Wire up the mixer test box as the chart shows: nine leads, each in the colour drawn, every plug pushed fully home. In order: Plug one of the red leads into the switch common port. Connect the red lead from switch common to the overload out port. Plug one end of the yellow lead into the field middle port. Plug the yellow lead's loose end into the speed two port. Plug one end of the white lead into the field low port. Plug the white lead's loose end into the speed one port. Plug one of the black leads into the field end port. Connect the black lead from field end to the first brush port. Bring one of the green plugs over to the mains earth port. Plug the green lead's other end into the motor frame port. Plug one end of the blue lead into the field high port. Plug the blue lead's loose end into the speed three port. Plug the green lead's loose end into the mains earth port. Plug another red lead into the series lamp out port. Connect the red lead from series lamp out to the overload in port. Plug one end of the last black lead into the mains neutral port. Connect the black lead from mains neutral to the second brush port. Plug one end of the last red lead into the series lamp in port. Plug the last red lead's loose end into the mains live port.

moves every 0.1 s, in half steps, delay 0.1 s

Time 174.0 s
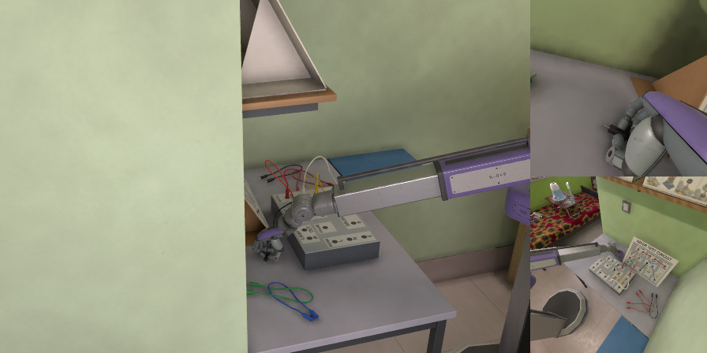C528 R499786640499599489409503542000t518537603i519558603m506534582r492530574l483530565e551729635

Rm500499496r500499496l501499496
Rm501499496r500499496l501500496
Rm501499496r500499496
Rm500499496r500499496l501500498
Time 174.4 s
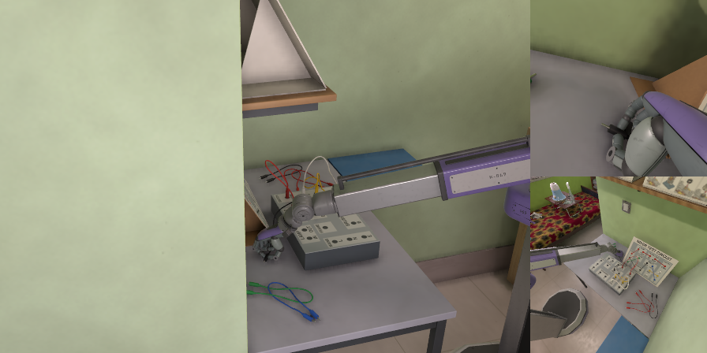C528 R499786640499599489409503542000t518537603i519558603m507533577r492529570l484530560e551729635

Rm500499496r500499496l500500498
Rm500499496r500499496
hold
R500496500t501509495i502490494m500501498r500501498l500501500
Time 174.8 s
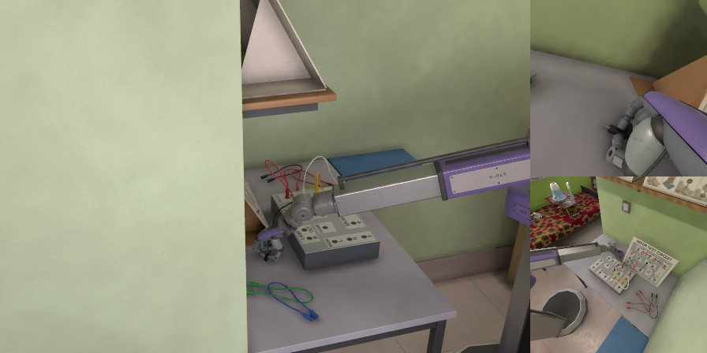C528 R499786640499599489409503542000t518537603i519558603m507531572r492528567l483530558e551729635

R502488500t502515490i503485489
R502472500t502516489i502484488m500501499r500501498
R504456502t503518489i501484489m500500499r500500497
R506436505l501500500
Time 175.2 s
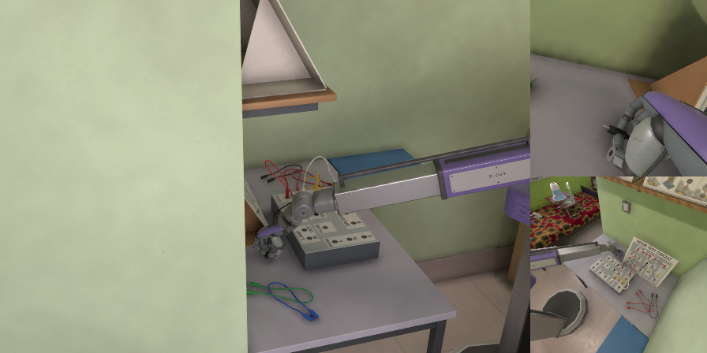C528 R499780640499599489409503542000t517537604i519556602m507532571r492529565l483531557e551725635

R509416507t503518488m500500499
R515400510
R521386512
R524380517
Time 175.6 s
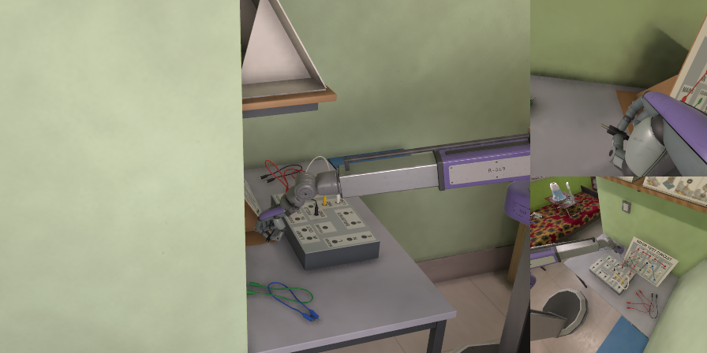C528 R502762642499599489409503542000t517537604i519556603m507533570r492529565l483531557e554708636

R528378519
R530380521502498498500
R534380522509496495500
R538384524515494494500
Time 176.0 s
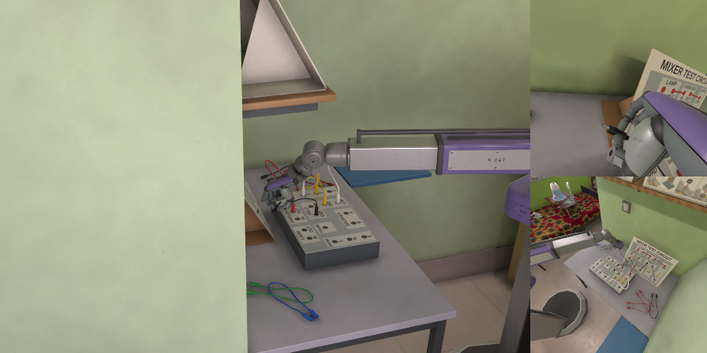C528 R508738646500600492409503541000t517537604i519556603m507533570r492529565l483531557e560687639

R541386527519492492500
R545390529523490490500
R549394531525490491500
R554396536529488489500
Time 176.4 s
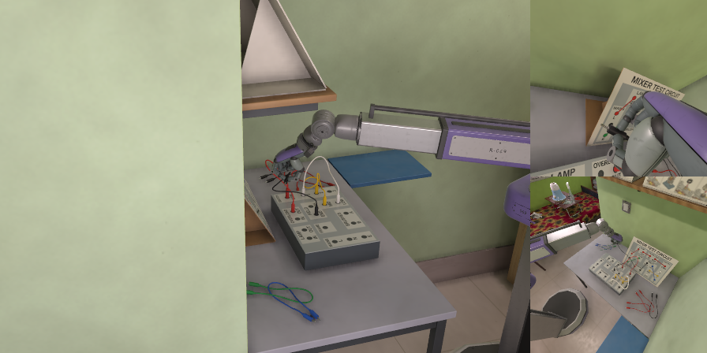C528 R517715652505600507407502536000t517537604i519556603m507533570r492529565l483531557e567667639

R560402539533486490500
R568410544538484488500t503519486i503486490
R575418546541484488500
R581434553547482489500
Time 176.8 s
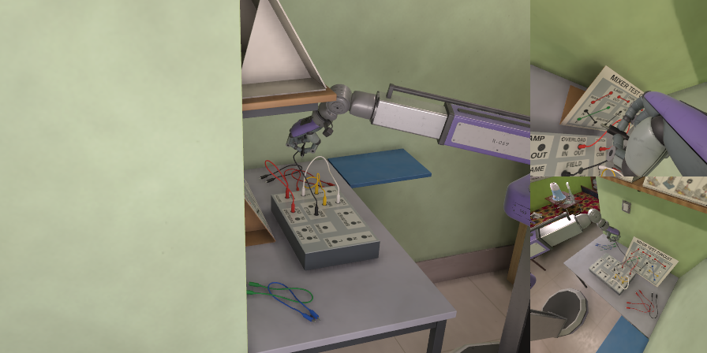C528 R533694664510593536403501525000t517537604i520556603m507533570r492529565l483531557e578653639

R588456558553480490500
R592488560555480490500
R594522561555480492500
R584558557551482493500
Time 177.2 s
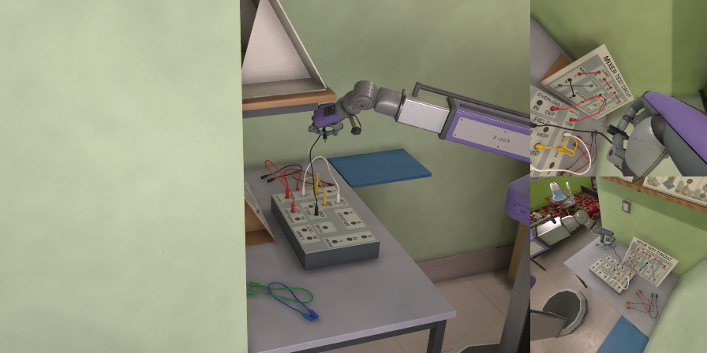C528 R549692675508575565401500512000t518537604i520556603m507533570r492529565l483531557e597657638

R569586548541486496500
R550602536525492497500
R539612526512496499500
R530618521
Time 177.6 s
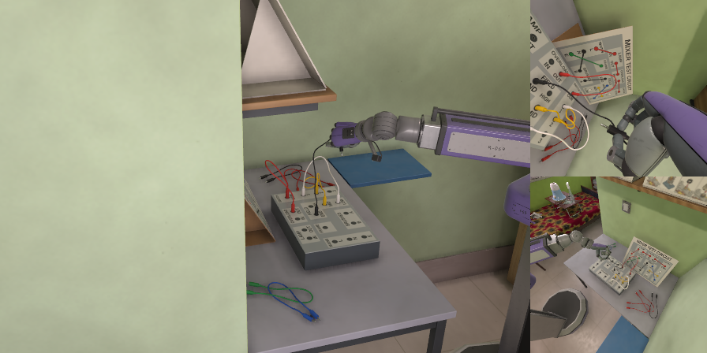C528 R561714685504560580400500505000t518537604i520556603m507533570r492529565l483531557e610679640

R523620515
R517622510
R513622505
R512616503
